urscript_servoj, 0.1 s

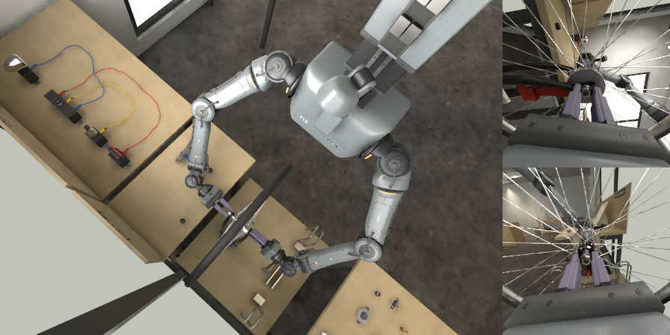R joints 49 32 -108 58 33 62 -116, 474 -72 100, -1 100 0, 100 1 9, 23. L joints 46 35 -99 61 17 63 -52, 472 78 100, 1 -100 1, -32 0 95, 23. Torso joints 567. Base. Camera 649 11 1458, -28 -10 -95, -66 75 11
servoj([0.8482, 0.5618, -1.8879, 1.0057, 0.5800, 1.0838, -2.0311]) # right
rq_move(193) # right
servoj([0.7971, 0.6138, -1.7253, 1.0717, 0.3024, 1.0984, -0.9133]) # left
rq_move(193) # left
set_torso([0.567])
set_base([0.000, 0.000, 0.0000])

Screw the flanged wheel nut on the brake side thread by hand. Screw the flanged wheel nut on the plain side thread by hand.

servoj([0.8621, 0.5285, -1.9760, 0.9535, 0.7591, 1.0639, -2.3379]) # right
servoj([0.7684, 0.6265, -1.6262, 1.0905, 0.1194, 1.0999, -0.6042]) # left
